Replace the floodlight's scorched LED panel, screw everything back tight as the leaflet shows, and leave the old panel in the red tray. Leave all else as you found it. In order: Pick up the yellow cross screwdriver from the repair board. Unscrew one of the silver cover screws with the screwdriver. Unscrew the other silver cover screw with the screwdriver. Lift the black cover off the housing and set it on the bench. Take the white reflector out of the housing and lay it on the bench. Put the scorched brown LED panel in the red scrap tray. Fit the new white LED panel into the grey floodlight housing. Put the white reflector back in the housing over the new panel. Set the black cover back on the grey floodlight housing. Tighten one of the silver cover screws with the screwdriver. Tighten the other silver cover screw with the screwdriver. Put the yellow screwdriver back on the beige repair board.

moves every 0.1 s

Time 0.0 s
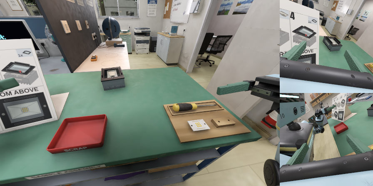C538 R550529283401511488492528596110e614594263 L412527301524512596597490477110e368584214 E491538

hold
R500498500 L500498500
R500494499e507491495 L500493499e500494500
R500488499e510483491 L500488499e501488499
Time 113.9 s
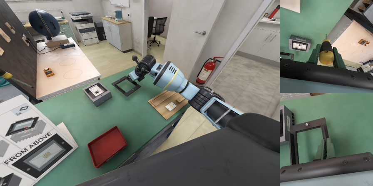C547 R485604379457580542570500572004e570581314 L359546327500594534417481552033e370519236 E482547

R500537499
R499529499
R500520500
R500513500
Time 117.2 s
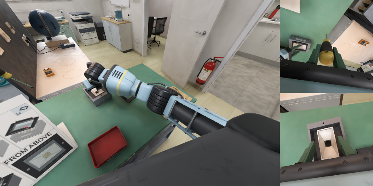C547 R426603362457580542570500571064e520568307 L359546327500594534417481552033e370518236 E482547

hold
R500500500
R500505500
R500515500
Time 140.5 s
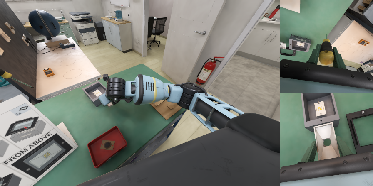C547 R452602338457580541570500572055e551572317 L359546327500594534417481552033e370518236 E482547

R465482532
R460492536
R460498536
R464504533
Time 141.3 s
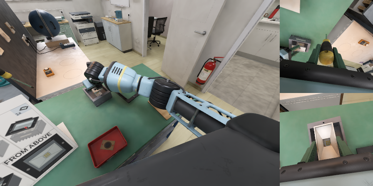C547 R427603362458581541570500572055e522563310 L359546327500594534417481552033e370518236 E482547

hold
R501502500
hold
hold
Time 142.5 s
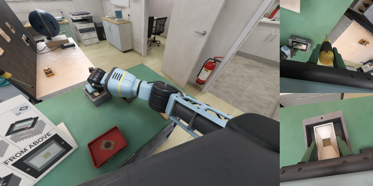C547 R426610362457580541569500572055e521566309 L359546327500594534417481552033e370518236 E482547

R500501500
R500501500
hold
R500501500500500500510
R500501500500500500508
hold
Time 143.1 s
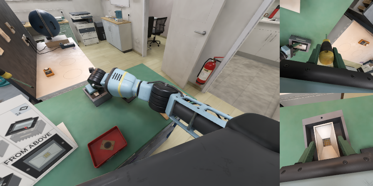C547 R426610361457580541569500572065e521566309 L359546327500594534417481552033e370518236 E482547

hold
R500497500
R501484500
R506471502
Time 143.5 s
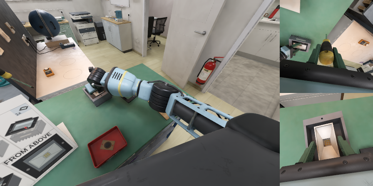C547 R427607361457580541569500572063e522565309 L359546327500594534417481552033e370518236 E482547

R524472507
R543483513
R555493517
R558499518
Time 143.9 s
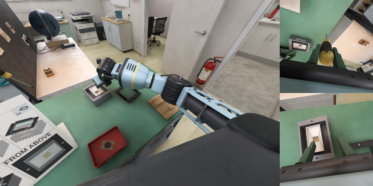C547 R442599366457580541569500572063e538564317 L359546327500594534417481552033e370518236 E482547

R558501518500501500500
R557501517
R557501517
R557503517
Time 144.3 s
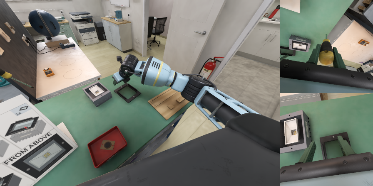C547 R467599374457580542570500572063e561567320 L359546327500594534417481552033e370518236 E482547

R551511515
R542521513
R524528508
R508529502
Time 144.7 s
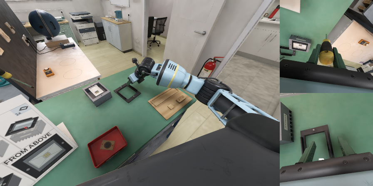C547 R485607379457580542570500572063e575570318 L359546327500594534417481552033e370518236 E482547

R501519500
R500506500
hold
hold
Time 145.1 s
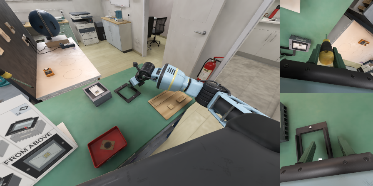C547 R485611379457580542570500572063e575573317 L359546327500594534417481552033e370518236 E482547

R499509500500500500461
R498517500
R499517500
R500511501500500501500
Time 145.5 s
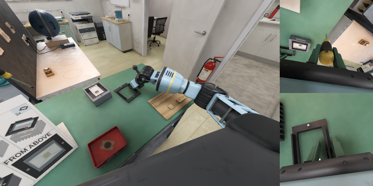C547 R485617379457580542570500572034e574575316 L359546327500594534417481552033e370518236 E482547

hold
R500501500
hold
hold
R500500500500500500476
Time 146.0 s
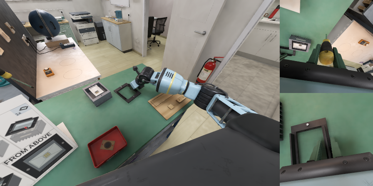C547 R485618379457580542570500572024e574576316 L359546327500594534417481552033e370518236 E482547

hold
hold
hold
hold
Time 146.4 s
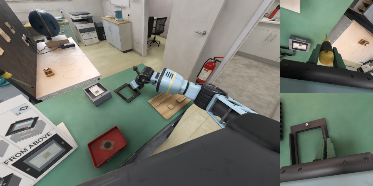C547 R485618379457580542570500572005e574576316 L359546327500594534417481552033e370518236 E482547

hold
R500497500
R500485500
R499469500
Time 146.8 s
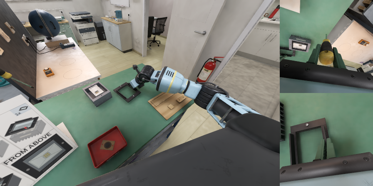C547 R485616379457580542570500572004e575575316 L359546327500594534417481552033e370518236 E482547

R494456499500500500500
R487452497
R472458495
R458470493499500500500
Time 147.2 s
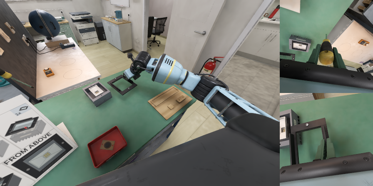C547 R476596378457580542570500572004e569567320 L359546327500594534417481552033e370518236 E482547

R449484491
R446493491500500499500
R445498491
R445499491500500500500
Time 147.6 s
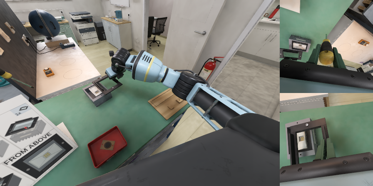C547 R453593374459581541570499572004e547562320 L359546327500594534417481552033e370518236 E482547

R447502491
R452504492500500500500
R469514494
R487521497
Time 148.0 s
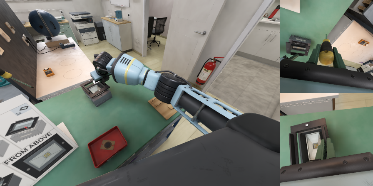C547 R436597371459582541570499572004e527559314 L359546327500594534417481552033e370518236 E482547

R498516500
R501505501
hold
hold
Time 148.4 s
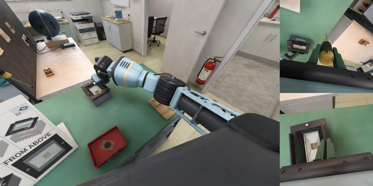C547 R435600371459581541570499572004e526561313 L359546327500594534417481552033e370518236 E482547

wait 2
R500499500
hold
R500500500499499501500
R500504500
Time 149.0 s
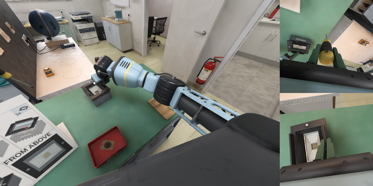C547 R435600371459581541569499572004e526561313 L359546327500594534417481552033e370518236 E482547

R500506500
R500505500
R500502500
hold
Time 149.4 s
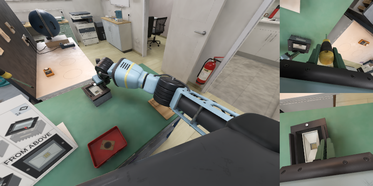C547 R435603371458582540569500572004e526562313 L359546327500594534417481552033e370518236 E482547

hold
R498499500
R498500500500500501500
R499501499500500502500
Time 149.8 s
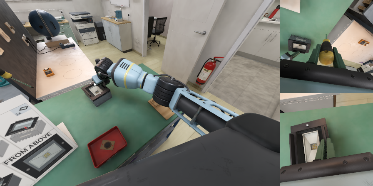C547 R435603372458581540569500572004e526562312 L359546327500594534417481552033e370518236 E482547

R500502499
R501503499500499502500
R501503499
R501503499499500501500
